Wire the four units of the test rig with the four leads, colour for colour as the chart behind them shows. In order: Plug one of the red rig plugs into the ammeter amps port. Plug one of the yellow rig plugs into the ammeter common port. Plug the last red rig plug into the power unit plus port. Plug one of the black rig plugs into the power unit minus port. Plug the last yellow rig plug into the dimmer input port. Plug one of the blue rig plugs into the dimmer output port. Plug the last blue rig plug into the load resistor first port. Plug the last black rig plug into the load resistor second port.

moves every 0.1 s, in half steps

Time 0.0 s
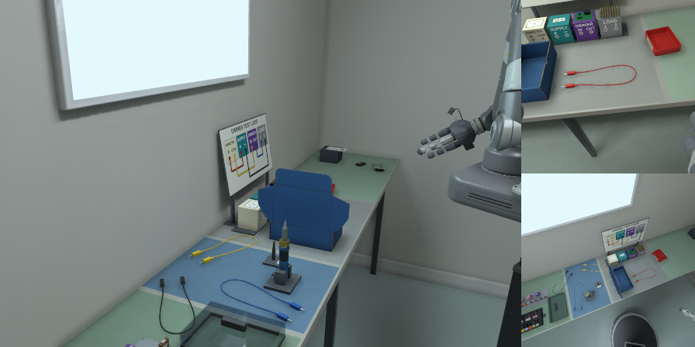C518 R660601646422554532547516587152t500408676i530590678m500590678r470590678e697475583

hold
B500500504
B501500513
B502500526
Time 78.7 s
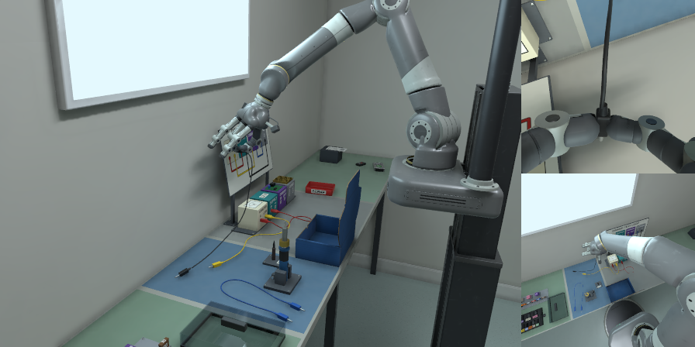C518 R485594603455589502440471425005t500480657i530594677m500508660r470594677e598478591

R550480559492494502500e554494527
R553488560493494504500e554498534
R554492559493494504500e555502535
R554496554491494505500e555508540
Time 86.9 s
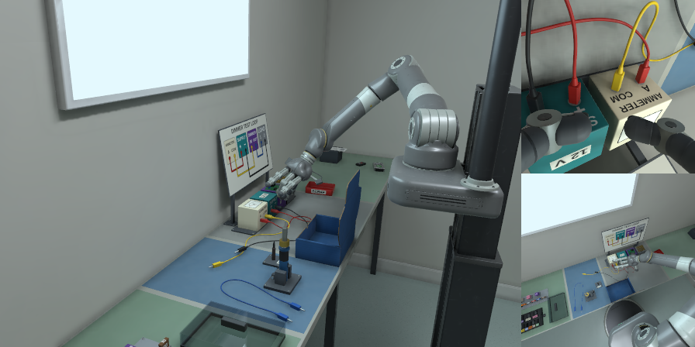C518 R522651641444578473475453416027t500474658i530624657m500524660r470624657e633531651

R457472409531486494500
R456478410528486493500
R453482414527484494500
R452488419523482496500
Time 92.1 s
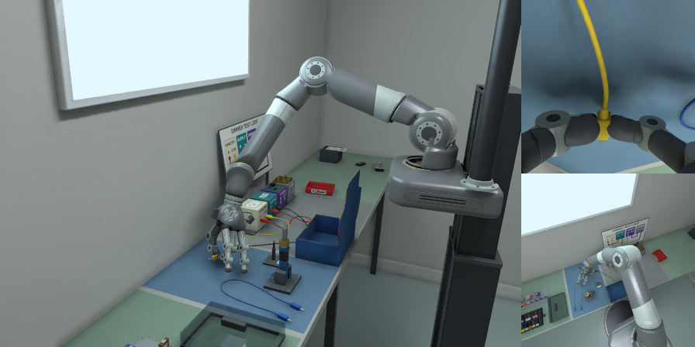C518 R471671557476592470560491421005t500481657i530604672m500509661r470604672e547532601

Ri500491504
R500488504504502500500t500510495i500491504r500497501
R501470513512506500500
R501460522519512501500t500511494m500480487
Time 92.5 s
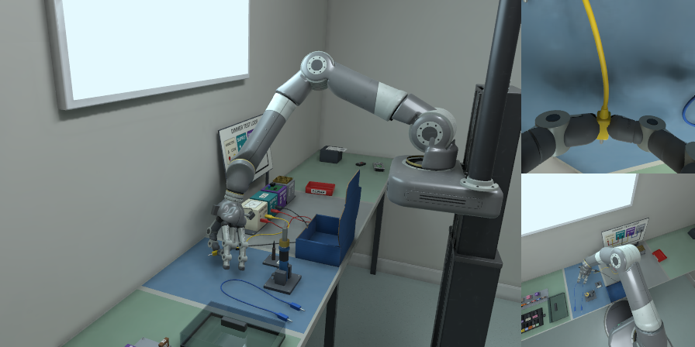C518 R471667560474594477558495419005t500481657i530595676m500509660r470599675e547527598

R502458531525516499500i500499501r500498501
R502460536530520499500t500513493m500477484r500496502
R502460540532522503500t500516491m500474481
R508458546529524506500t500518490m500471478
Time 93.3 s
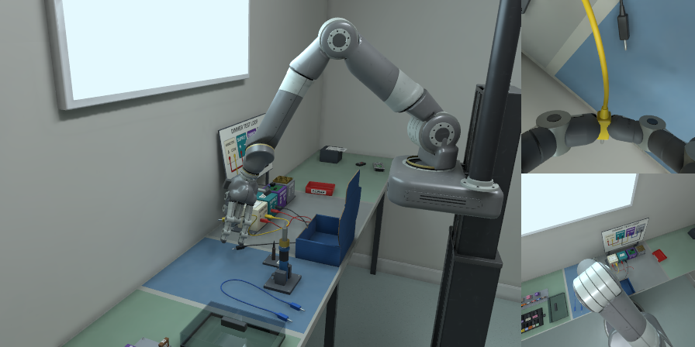C518 R478648583461591515523526406005t500481657i530594677m500509661r470595676e554502559

R554456578491526524500
R557460576485524522500
R564464576481522520500
R571468577479520519500e557464587
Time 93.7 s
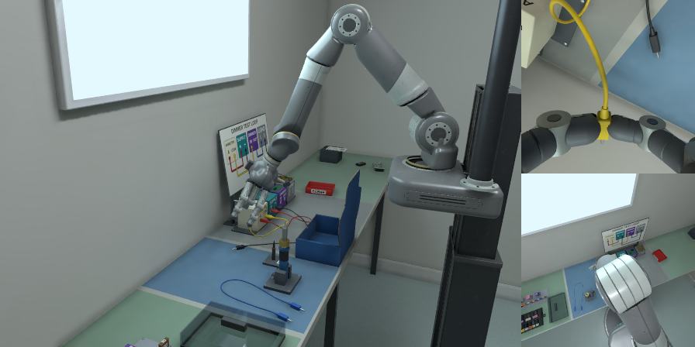C518 R491639600449585513501516401005t500481657i530594677m500509661r470594676e565493569

R575472575478520517500e555470577
R576478569477518513500e550476563
R581482569475518509500e546482557
R584488570474518508500e549488562
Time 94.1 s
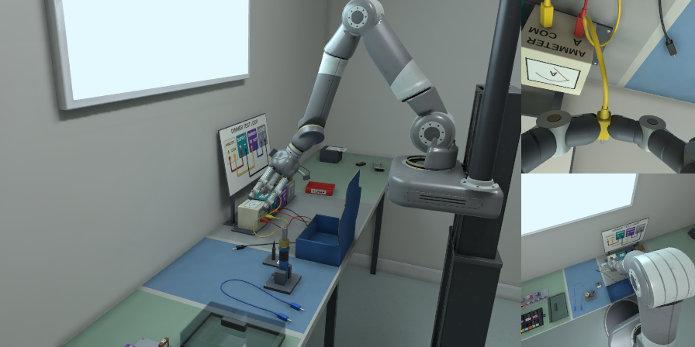C518 R508634616442581506486497401005t500481657i530594677m500509661r470594676e576487584

R585492569476516507500
R582498571475514505500
R580508572471514503500
R573522576469512502500
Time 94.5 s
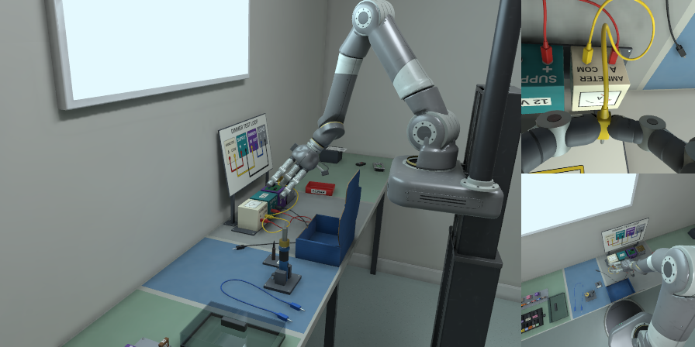C518 R526634631440580497475477406005t500481657i530594677m500509661r470594676e587487599

R568536579469510502500
R561550578468506500500t500520487m500467473r500499500
R550560575465504499500t500517489i500496501m500471478r500496502
R538570575464502498500t500514491i500493503m500475482r500492503
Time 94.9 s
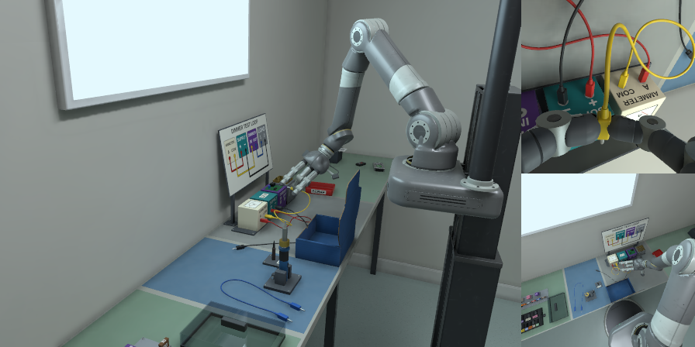C518 R538646647439576479471454416005t500481657i530592677m500509661r470593677e590500620

R530578573466500497500t500511494m500480487
R517580571468498497500t500510495i500498501m500482489r500498501
R501578571471500498500i500503499r500503499
R485566562478500499500t500510494i500505498r500505498
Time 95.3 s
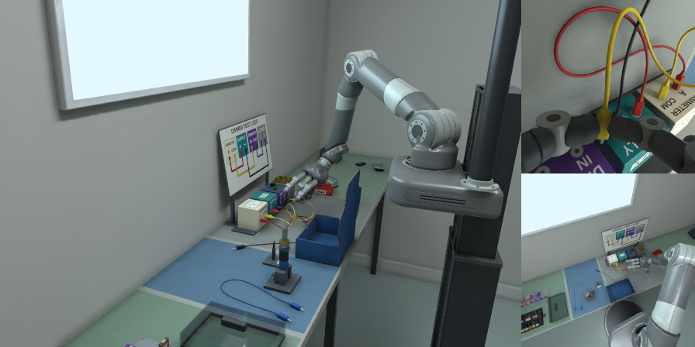C518 R541663662441570460471436429005t500481657i530590679m500509661r470589678e590525639

R471546546487500498500t500511493m500480487r500505498
R472522528r500503499
R484506509t500512493i500502499m500479486r500502499
R497500502i500501500
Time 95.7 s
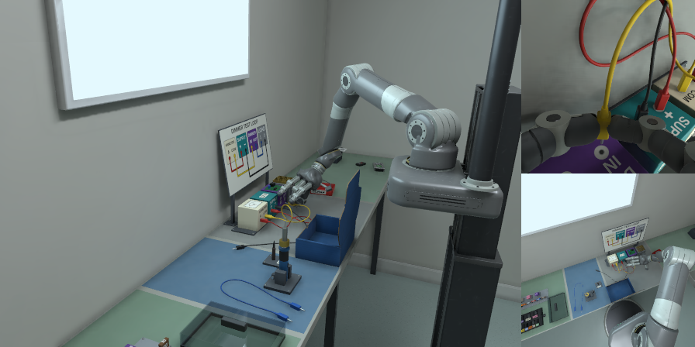C518 R537667667442569457471433431005t500481657i530593677m500509661r470593677e589537644

Rt500510494m500482489
hold
Ri500500499
hold
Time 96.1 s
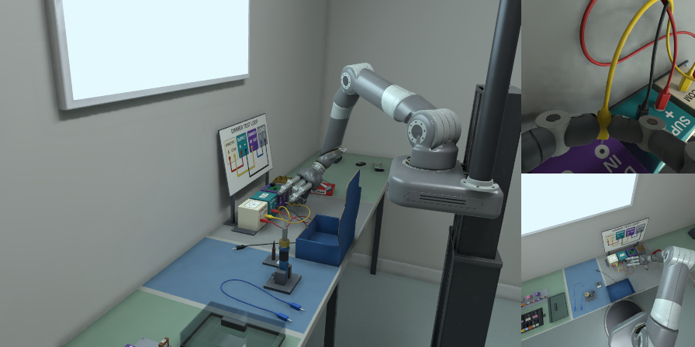C518 R537667667442569458471434431005t500481657i530593677m500509661r470593677e589537644

hold
R499500498498500501500
hold
R500500500
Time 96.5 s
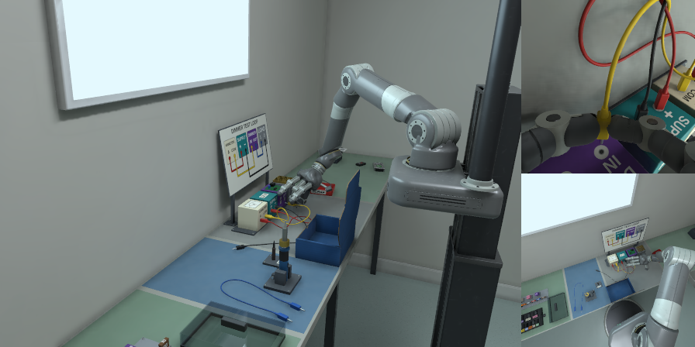C518 R537667667441569458471433432005t500481657i530594676m500509661r470593677e589537644

hold
hold
R498500501
R488500507501502502500
R478500510
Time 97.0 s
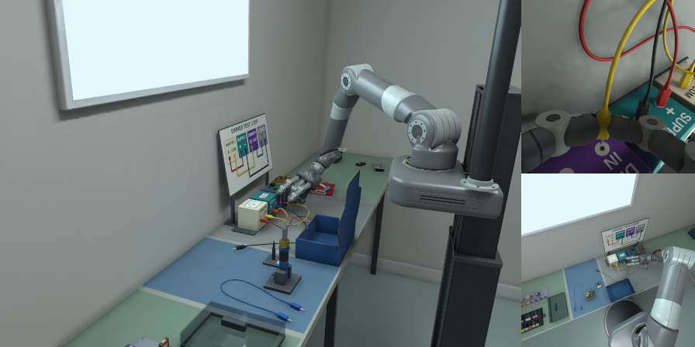C518 R535667668440569458471433432005t500481657i530594676m500509661r470593677e589537644

R477500508
R481500506501500502500
R485498506
R488500507
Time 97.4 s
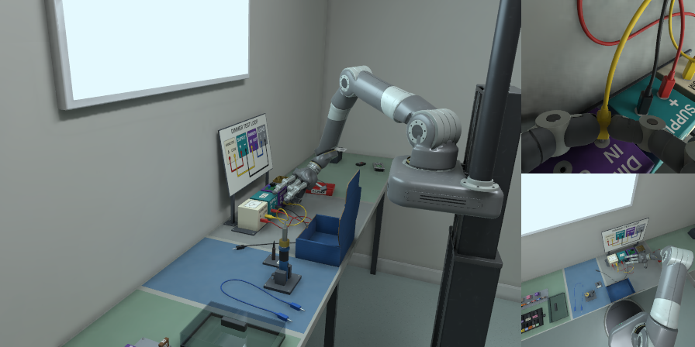C518 R531667670440568458472433431005t500481657i530594676m500509661r470593677e588539644

R487500505t500513493i500501500m500479486r500501500
R485500506t500515491m500476483
R487500505t500517490m500472480
R485500506t500519488m500469477
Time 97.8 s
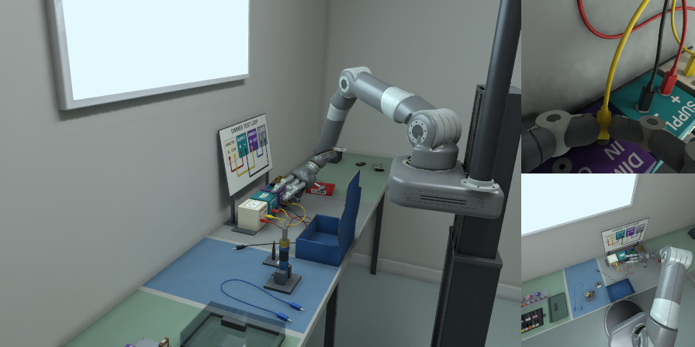C518 R530667670440568458472433431005t500481656i530595676m500509661r470595677e587540644

R483500507t500521486m500467473
R482500508m500465472
R478500510t500521486
R475500509t500521487m500465470
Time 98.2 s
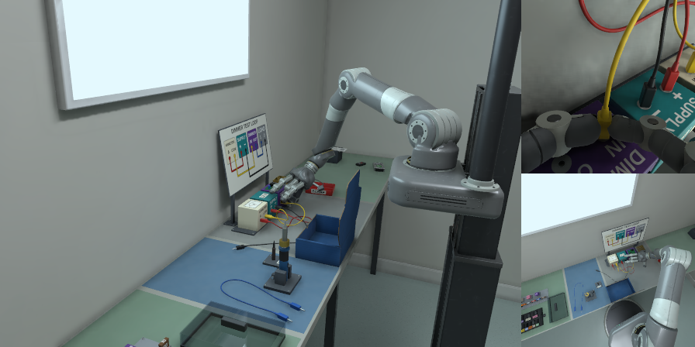C518 R529667671440568458472433431005t500482656i530595676m500510661r470595677e587541644

R478500510
R475500509
R474500510
hold
hold
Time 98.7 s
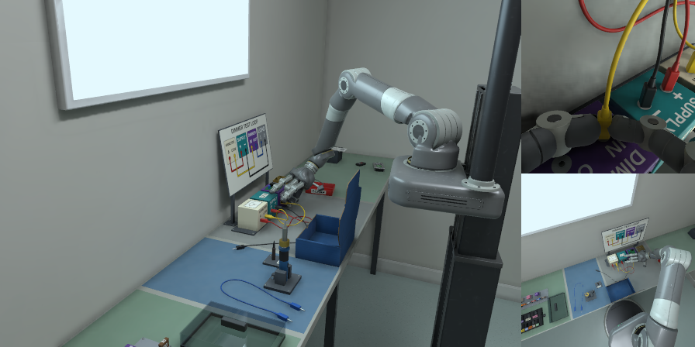C518 R529667671440568458471433431005t500482656i530595676m500510661r470595677e586541644

R483500507
R489500504
R497500502
R502500499
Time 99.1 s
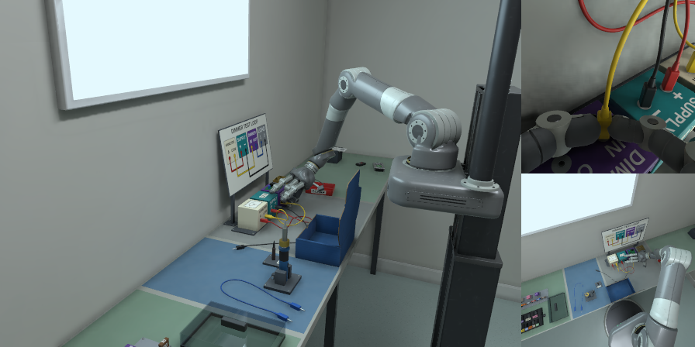C518 R529667671440568459471433431005t500482656i530595676m500510661r470595677e587540644

R502500499
hold
Rt500518489i500498501m500468475r500498501
Rt500515491i500493503m500473479r500494502
Rt500512493i500491503m500477484r500493503
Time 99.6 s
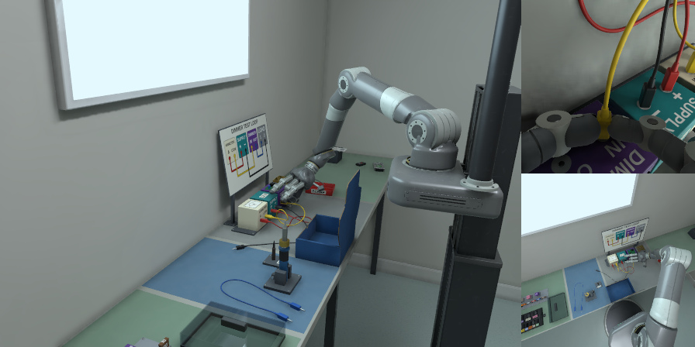C518 R529667671440568459472433431005t500481656i530593677m500510661r470593677e587540644

Rt500509495i500495502m500482488r500496501
R502500499i500501500r500501500
R502502499i500505498r500503498
Rt500511495i500505498m500480487r500504498
Rt500513493i500504498m500477484r500504498
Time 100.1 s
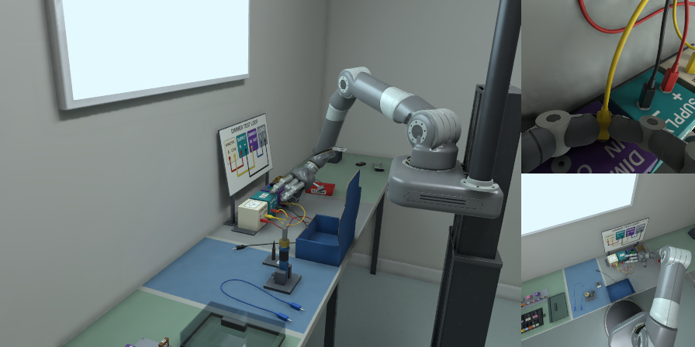C518 R529667671440568459472433431005t500481656i530591678m500509661r470591678e587540644

Rt500515492m500474481
Rt500518490m500471477
Rt500509495m500484490r500500501
Rt500499500i500499501m500499500r500499500
Rt500498500m500501500
Rt500497500m500502500
Rt500496500i500499500m500503500
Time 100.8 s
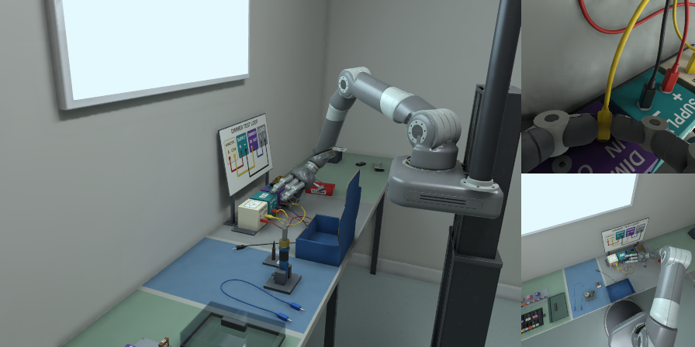C518 R529667671440568459471433431009t500479657i530593677m500512661r470592677e587540644

Rt500492501i500509496m500511499r500509496
Ri500517491m500513499r500516492
Rt500497501i500517491m500510499r500522488
Rt500501501i500516490m500503500r500517490
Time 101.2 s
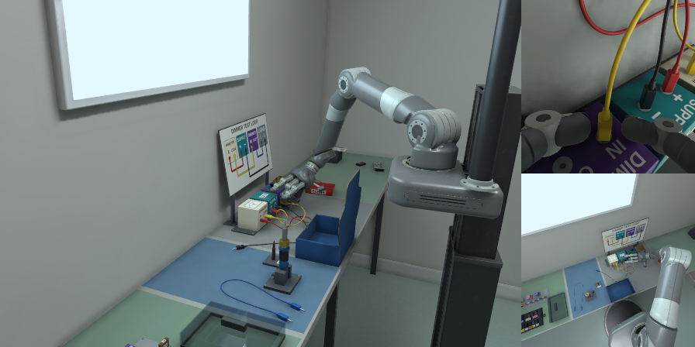C518 R529668671440568459471433431027t500473657i530606671m500523660r470606670e587540644

Ri500516489r500514491
Ri500514489m500499500r500511491
Rt500501500r500508493
hold
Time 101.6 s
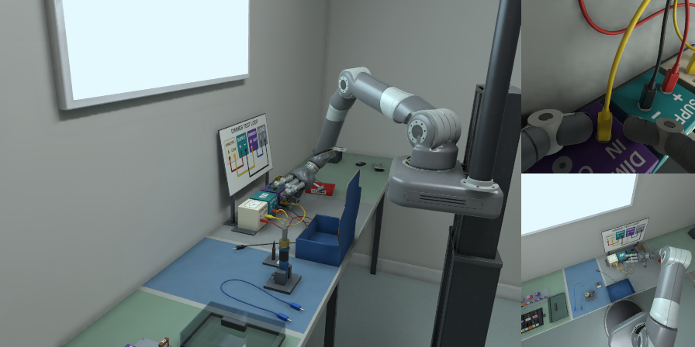C518 R529668671440568459471433431025t500475658i530621661m500523660r470620661e587540644

Ri500503497r500505496
Ri500503497r500505496
Ri500503497
Ri500503497r500504497
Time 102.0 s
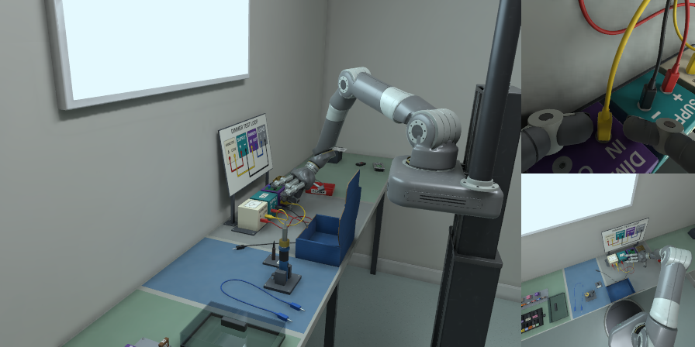C518 R529668671440568459471433431025t500475658i530618663m500523660r470623659e587540644

R500498500i500503497
Ri500503497
hold
Ri500505496
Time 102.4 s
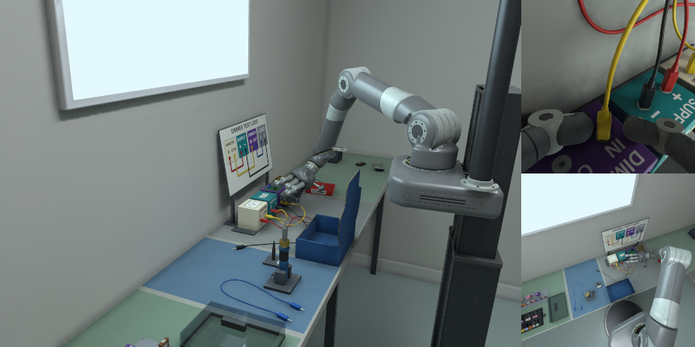C518 R529667671440568459471433431025t500475658i530616665m500523660r470624658e587540644

hold
R502496499t500496500m500504500
R512480500502500499500i500505496
R520460498506500499500t500496500i500504496
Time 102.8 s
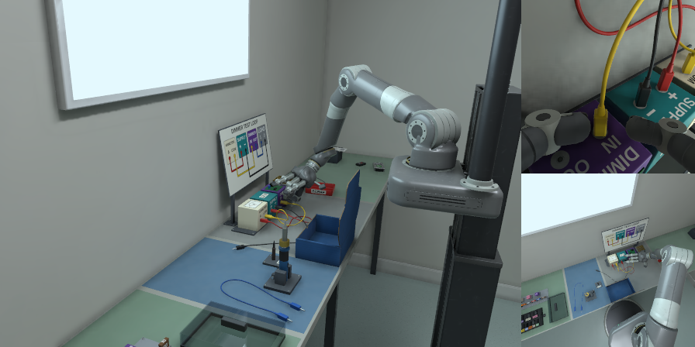C518 R531665671440569460471434431030t500472658i530621660m500526660r470624658e587538643

R514440480515502498500
R505432456526502497500i500504496
R487436434533500497500i500503497
R474446418537500497500
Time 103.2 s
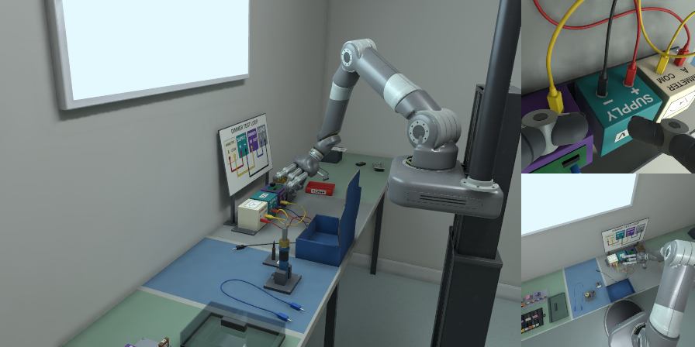C518 R530651660440576476470450419033t500471658i530620661m500527661r470624658e585516632

R464456412536500495500
R459464408536498495500i500503497
R456470403535494494500
R455474401533490493500i500503497
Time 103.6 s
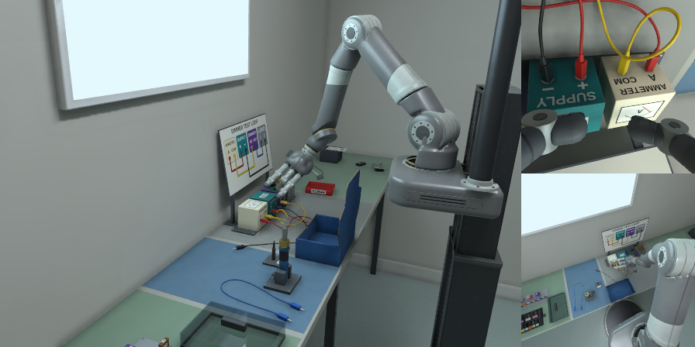C518 R521643640444583496470476408033t500470658i530619662m500527661r470624658e582497611

R451478402530484492500i500503497
R451484402527480491500i500503497
R451486402525480491500i500507494
R449486403522478490500
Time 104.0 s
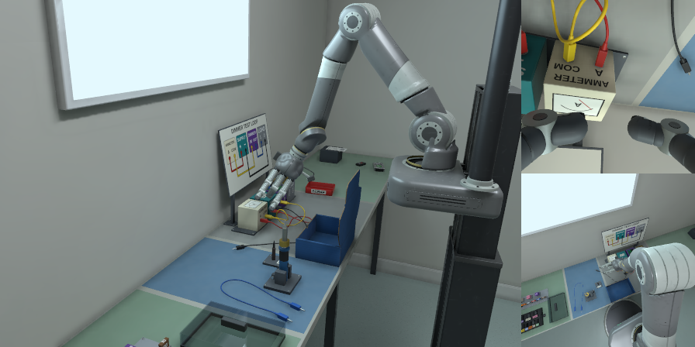C518 R511640619449586506483497401033t500470658i530619662m500527661r470624658e575490591

R447486404520476491500i500507494
R447490404519474489500
R447490404517472490500
R447490404516472491500
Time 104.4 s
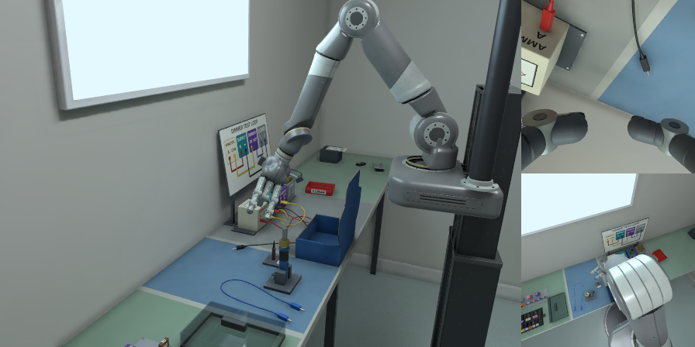C518 R499638597454589508504511401033t500470658i530625657m500527661r470624658e571488573

R447492404515472489500
R447494404514470488500
R447494404512470489500
R446494406512470489500
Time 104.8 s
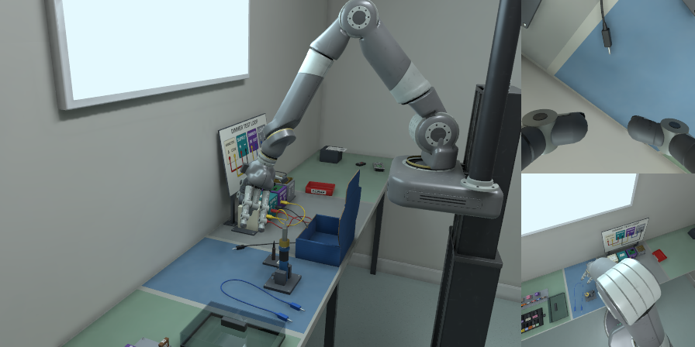C518 R488636576461592508527520406033t500470658i530625657m500527661r470624658e569489568

R447496404510468490500
R447496404507466489500
R450498404507466489500
R454498404507464489500
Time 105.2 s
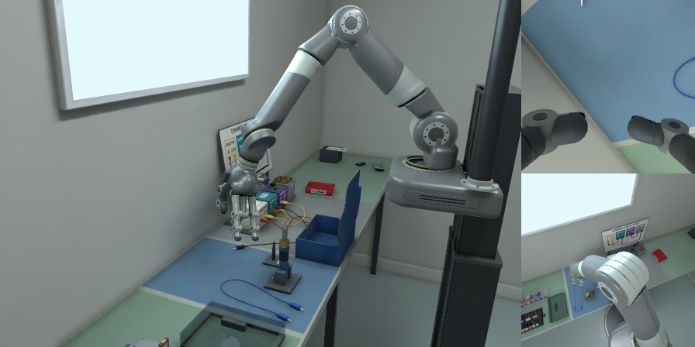C518 R477636555467594506552523418033t500470658i530625657m500527661r470624658e562495572

R458500402506464490500
R461500405506464490500
R469502409506464490500
R476504410503464489500
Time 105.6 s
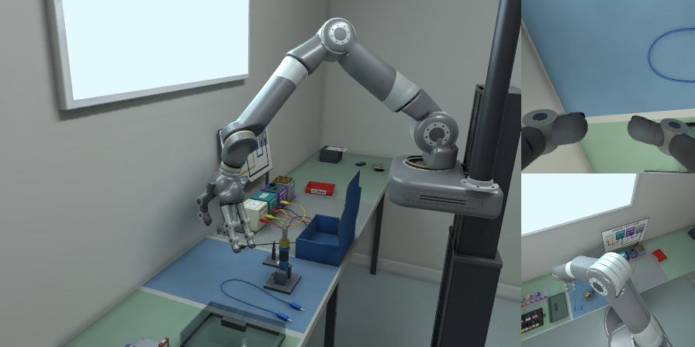C518 R469636534474597502575521437033t500470658i530625657m500527661r470624658e554504570

R483508410503464489500
R491510415501464490500
R502512418499464491500
R512514424499464489500
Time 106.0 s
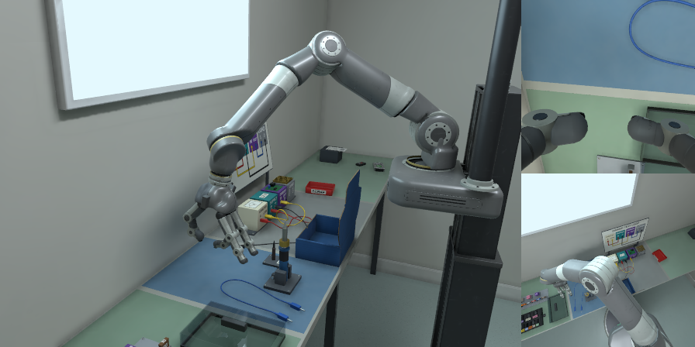C518 R468638515483598497591515460033t500470658i530625657m500527661r470624658e547513565

R526518430499464489500
R542522437496464489500
R564528447493466488500
R582532458491468489500
